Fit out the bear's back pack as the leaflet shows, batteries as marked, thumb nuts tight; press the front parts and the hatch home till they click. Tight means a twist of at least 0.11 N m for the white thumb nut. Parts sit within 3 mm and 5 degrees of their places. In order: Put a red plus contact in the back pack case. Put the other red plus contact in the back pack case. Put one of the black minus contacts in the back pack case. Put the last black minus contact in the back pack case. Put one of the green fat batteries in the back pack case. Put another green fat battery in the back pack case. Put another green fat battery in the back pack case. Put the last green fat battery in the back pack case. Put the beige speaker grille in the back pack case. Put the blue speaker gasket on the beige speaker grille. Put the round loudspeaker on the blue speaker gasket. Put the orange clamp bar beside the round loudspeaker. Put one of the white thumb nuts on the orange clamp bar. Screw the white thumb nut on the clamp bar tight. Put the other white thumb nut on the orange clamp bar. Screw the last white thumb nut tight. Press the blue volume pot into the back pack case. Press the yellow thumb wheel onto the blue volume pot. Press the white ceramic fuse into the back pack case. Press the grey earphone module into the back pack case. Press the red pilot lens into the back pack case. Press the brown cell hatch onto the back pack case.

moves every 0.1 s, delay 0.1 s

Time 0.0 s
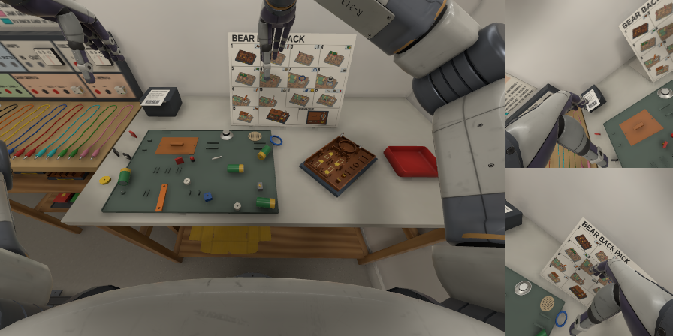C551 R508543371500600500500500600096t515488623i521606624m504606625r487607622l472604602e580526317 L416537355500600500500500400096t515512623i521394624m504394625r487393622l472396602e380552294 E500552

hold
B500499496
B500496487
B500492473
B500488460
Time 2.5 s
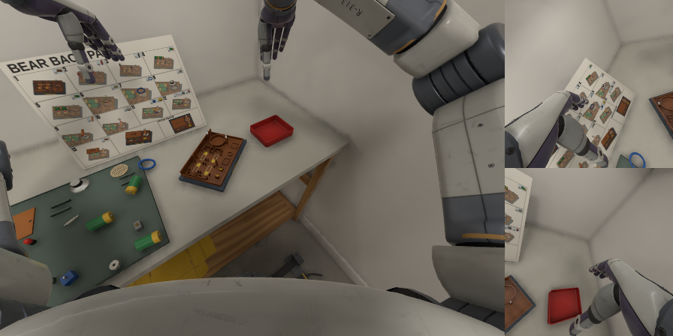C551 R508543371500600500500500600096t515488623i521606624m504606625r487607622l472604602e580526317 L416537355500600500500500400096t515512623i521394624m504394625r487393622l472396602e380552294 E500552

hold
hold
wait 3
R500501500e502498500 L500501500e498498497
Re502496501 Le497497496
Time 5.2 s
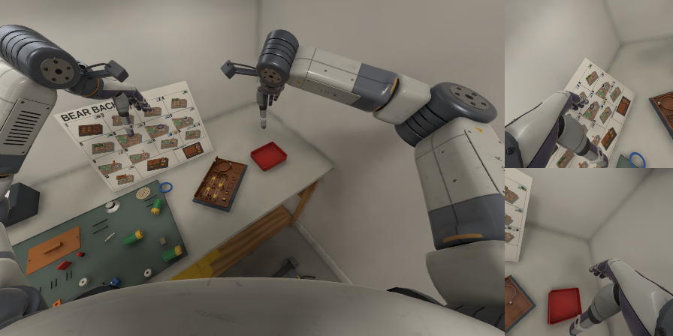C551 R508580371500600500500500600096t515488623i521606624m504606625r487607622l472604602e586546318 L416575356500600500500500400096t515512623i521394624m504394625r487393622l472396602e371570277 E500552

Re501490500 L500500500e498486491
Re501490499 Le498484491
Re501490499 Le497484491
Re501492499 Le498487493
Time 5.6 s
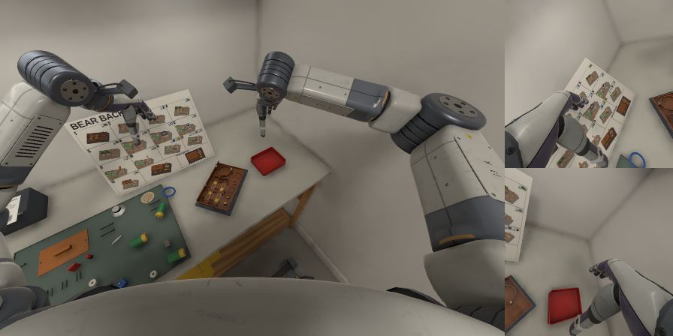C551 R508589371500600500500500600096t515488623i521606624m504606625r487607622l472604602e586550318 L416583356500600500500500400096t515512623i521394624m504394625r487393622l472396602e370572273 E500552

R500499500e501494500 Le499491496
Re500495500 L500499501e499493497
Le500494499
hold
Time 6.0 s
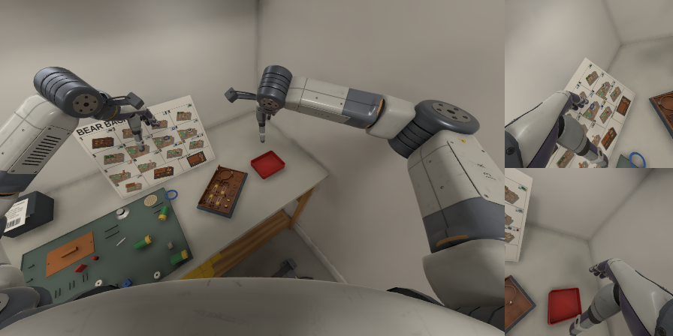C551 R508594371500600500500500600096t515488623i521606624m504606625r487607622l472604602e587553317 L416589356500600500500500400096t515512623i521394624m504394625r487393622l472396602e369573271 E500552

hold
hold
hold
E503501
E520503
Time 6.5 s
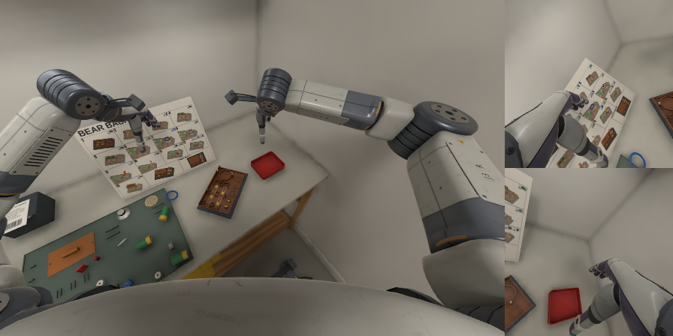C551 R508595371500600500500500600096t515488623i521606624m504606625r487607622l472604602e587553317 L416590356500600500500500400096t515512623i521394624m504394625r487393622l472396602e369574271 E500552

E549509
E583514
E611519
E625522
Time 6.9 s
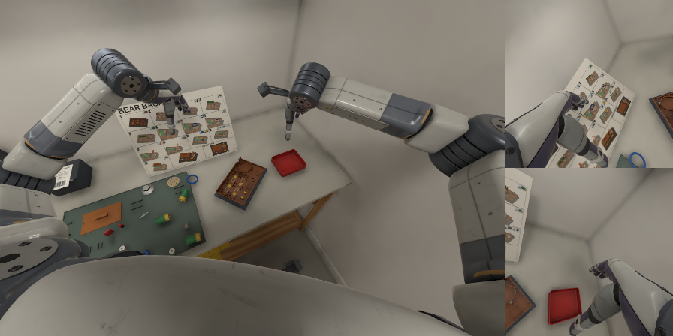C554 R540594367500600500523500597096t515488623i521606624m504606625r487607622l472604602e604553296 L447589372500600500477500403096t515512623i521394624m504394625r487393622l472396602e381573300 E514555

E622521
E602518
E570512
hold
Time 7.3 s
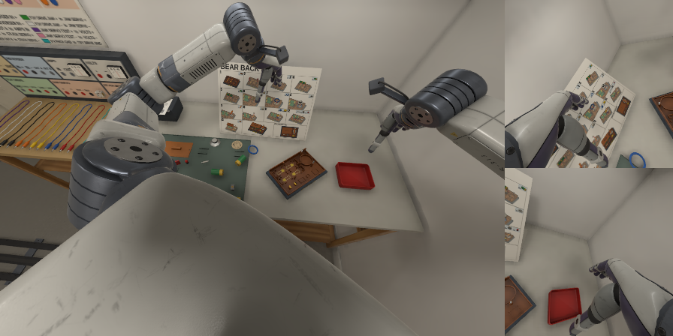C559 R599593333500600500567500574096t515488623i521606624m504606625r487607622l472604602e621551240 L520587383500600500433500426096t515512623i521394624m504394625r487393622l472396602e428572351 E542560

hold
hold
hold
hold
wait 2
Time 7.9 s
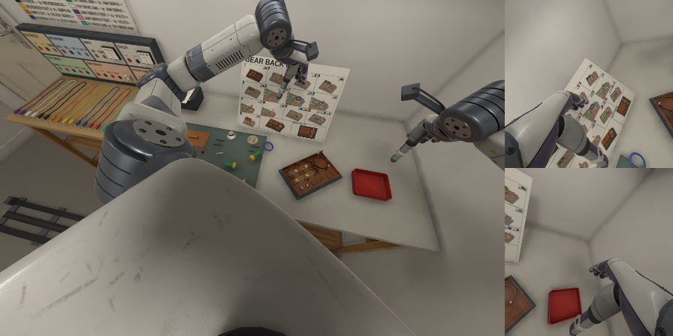C560 R607593324500600500573500568096t515488623i521606624m504606625r487607622l472604602e621551230 L533587381500600500427500432096t515512623i521394624m504394625r487393622l472396602e438571357 E547560

hold
Li501500500r500511501l500502501
Li502500500m501500500r500542494l502524507
Li502500500m502500500r502563467l506554496
Lr503549448l507560468
Ll505536455
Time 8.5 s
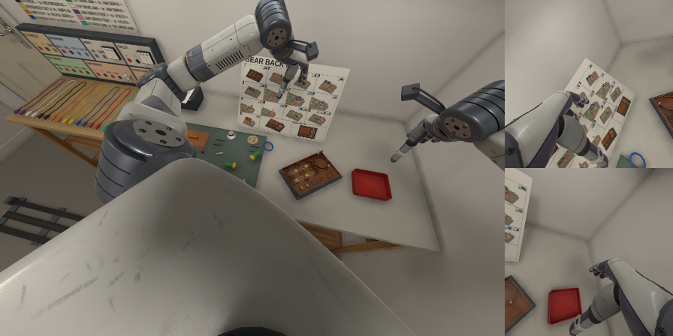C560 R607593324500600500573500568096t515488623i521606624m504606625r487607622l472604602e621551230 L533587381500600500427500432096t515512623i523395624m505394625r489452600l476440604e438571357 E547560

Ll501509466
Lr500500496l500499485
Lr500499495
R500502497501501502500 Ll500500497
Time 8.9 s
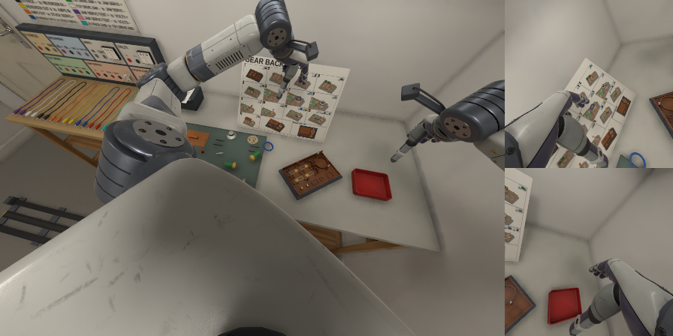C560 R607593324500600500573500568096t515488623i521606624m504606625r487607622l472604602e621551230 L533587381500600500427500432096t515512623i523394624m506394625r490461570l479461561e438571357 E547560

R500505492502502506500 Lr500500498
R501510484503503512500 Lr500500499
R502514477505504518500
R502520468507506524500
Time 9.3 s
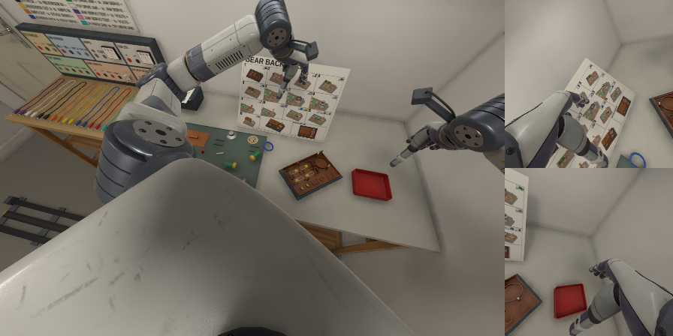C560 R606596320489599503575506566096t515488623i521606624m504606625r487607622l472604602e623553225 L533587381500600500427500432096t515512623i523394624m506394625r490460566l478461559e438571357 E547560

R502526461509508530500
R502530456510509535500
R501531453510509536500
R501531454509509535500
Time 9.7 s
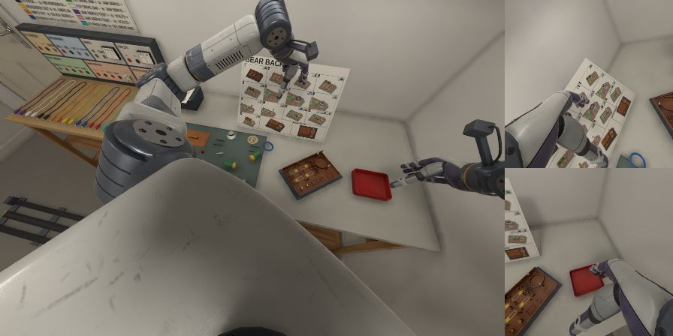C560 R605606304449584519574531560096t515488623i521606624m504606625r487607622l472604602e625564202 L533587381500600500427500432096t515512623i523394624m506394625r490460566l478461559e438571357 E547560

R500530457509508534500 L499500500
R500525465508507529500
R500521472506506522500
R500514481504504515500
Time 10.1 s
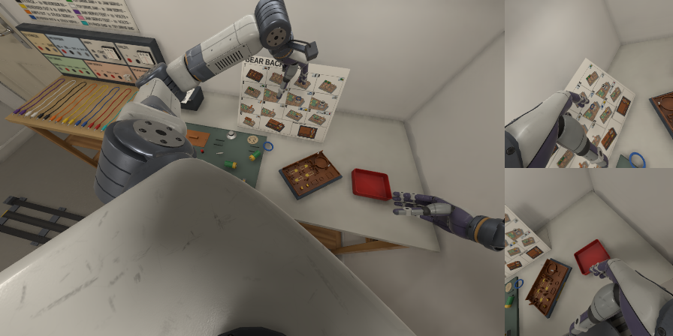C560 R604616289422552534561555557096t515488623i521606624m504606625r487607622l472604602e620572177 L532587381500600500427500432096t515512623i523394624m506394625r490460566l478461559e438571357 E547560

R500509488502503510500
R500505494501501505500
R500502497500500502500
hold
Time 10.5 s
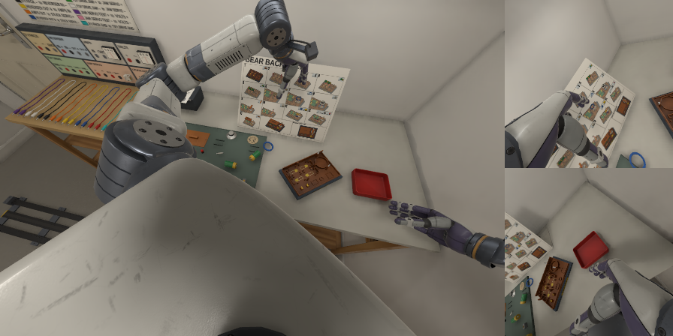C560 R604619284417541538556560557096t515488623i521606624m504606625r487607622l472604602e617574170 L532587381500600500427500432096t515512623i523394624m506394625r490460566l478461559e438571357 E547560

R500500500
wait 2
L501500501
L503499503501500498500
L505499506503499497500
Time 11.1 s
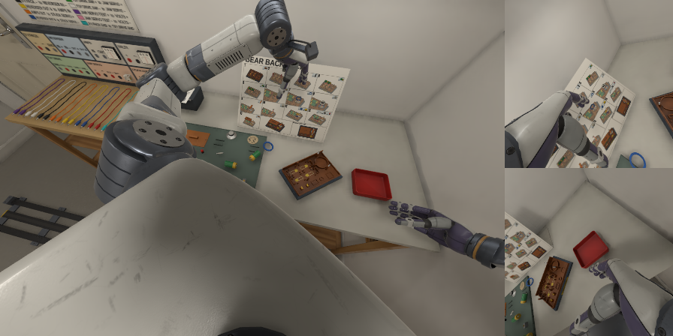C560 R604619284417541538555561557096t515488623i521606624m504606625r487607622l472604602e617574170 L533587381500600500427500432096t515512623i523394624m506394625r490460566l478461559e438571357 E547560

L507498509505499495500e497498499
L510497512506499493500e496496499
L512495515507499491500e495497499
L513495517508499490500e496499499
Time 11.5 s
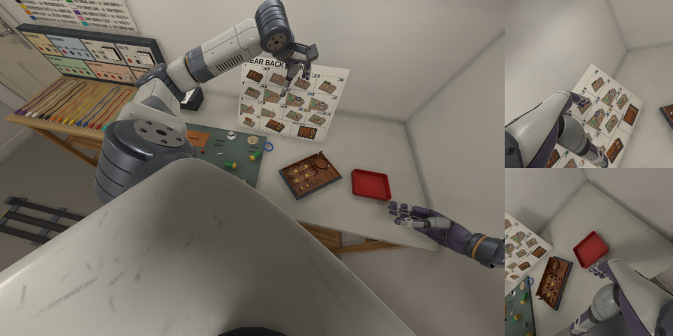C560 R604619284417541538555560557096t515488623i521606624m504606625r487607622l472604602e617575170 L536587385508599507428511432096t515512623i523394624m506394625r490460566l478461559e438571357 E547560

L515493519510500489500e497496500
L516490519512501488500e494497499
L517488519513502487500e494497499
L517488517514504486500e495496499
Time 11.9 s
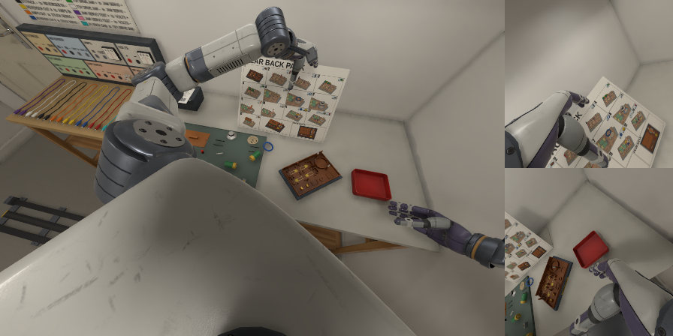C560 R604619284417541538555561557096t515488623i521606624m504606625r487607622l472604602e617575170 L543583393524595521431532435096t515512623i523394624m506394625r490460566l478461559e436570356 E547560

L517486515515506486500e493495499
L516485512516508486500e493497498
L516485507516510487500e492497498
L514487502517513488500e492495498
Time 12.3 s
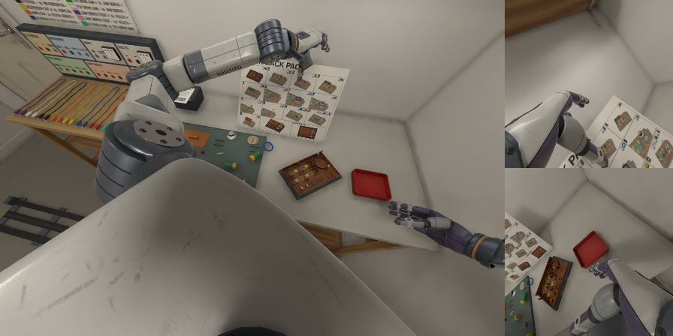C560 R604619284417541538555560557096t515488623i521606624m504606625r487607622l472604602e617574170 L551576400544582537434557451096t515512623i523394624m506394625r490460566l478461559e434569356 E547560

L511489497519516490500e490492498
L506491493521518493500e488490497
L499495490523520498500e487486497
L491501487525522503500e481481495
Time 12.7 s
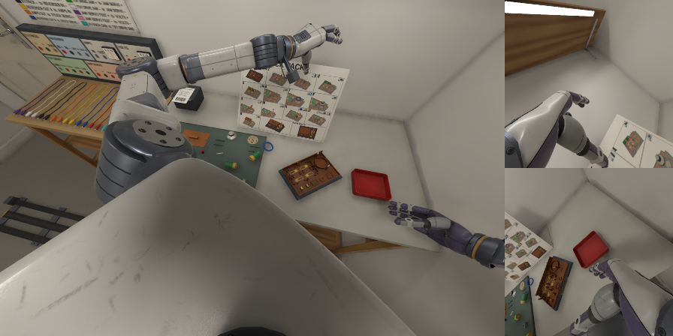C560 R604619284417541538555560557096t515488623i521606624m504606625r487607622l472604602e617575170 L556572399562564545434574485096t515512623i523394624m506394625r490460566l478461559e430566355 E547560

L482509485527523507500e479479493
L473518484527524511500e476475491
L464529482525525516500e476475489
L454535483522525518500
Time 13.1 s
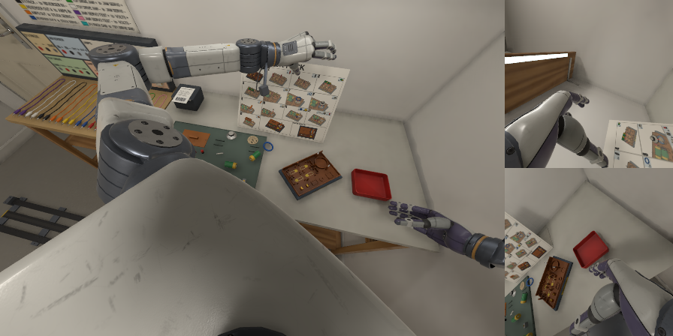C560 R604619284417541538555561557096t515488623i521606624m504606625r487607622l472604602e617574170 L548576392570555546429562534096t515512623i523394624m506394625r490460566l478461559e422557353 E547560

L445543482518525522500
L437547483514524524500
L430548483510523525500
Re500500500 L423546483506521526500e479484482
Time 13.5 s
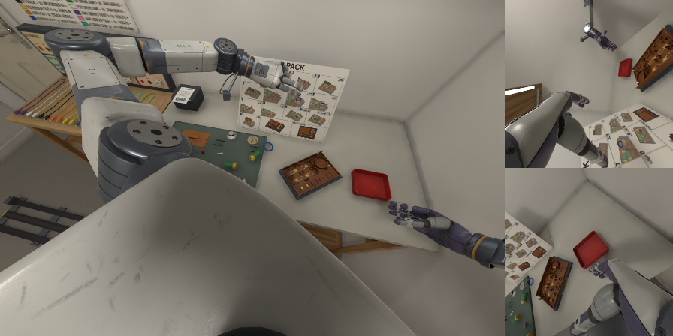C560 R604619284417541538555560557096t515488623i521606624m504606625r487607622l472604602e617574170 L524594385566565537434527570096t515512623i523394624m506394625r490460566l478461559e412548346 E547560

L418543483503520527500e480487481
L416537482500518526500e481490481
L415533481498516526500e483489481
L418526481496513525500e484490481
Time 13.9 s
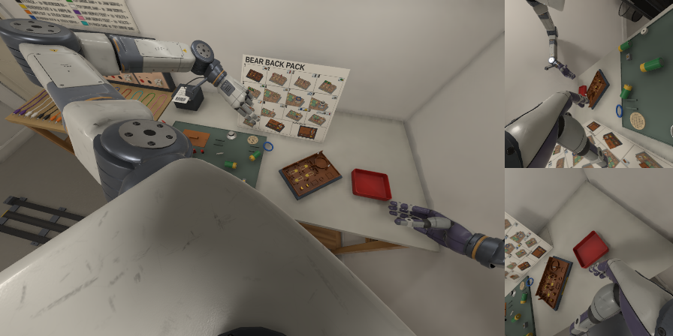C560 R604619284417541538555561557096t515488623i521606624m504606625r487607622l472604602e617574170 L490612376547585524450503587096t515512623i523394624m506394625r490460566l478461559e403542338 E547560

L421521480494511524500e486492482
L428515481493509521500e487496483
L435510481493508519500e489497485
L444506482493507516500e491497487
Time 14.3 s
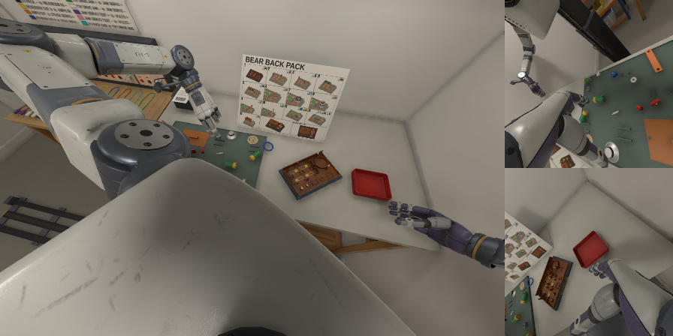C560 R604619284417541538555560557096t515488623i521606624m504606625r487607622l472604602e617575170 L457620368521597511464497593096t515512623i523394624m506394625r490460566l478461559e397538331 E547560

L453504484493505514500e493496489
L463502487495503511500e495498492
L472500490496502508500e497499495
L482500493497502506500e498501497
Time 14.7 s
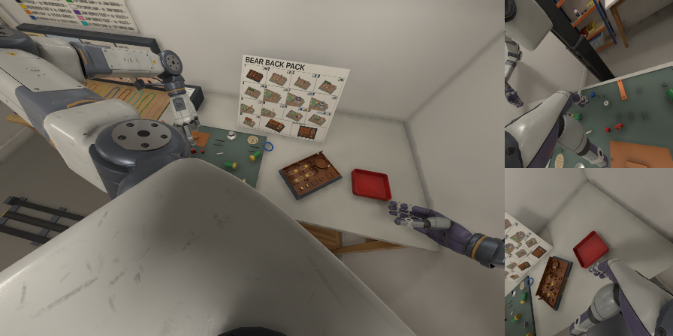C560 R604619284417541538555560557096t515488623i521606624m504606625r487607622l472604602e617575170 L438622361504600502471499596096t515512623i523394624m506394625r490460566l478461559e394537326 E547560

L490500496
hold
hold
hold
L500506500t500491501i500513501m500509500
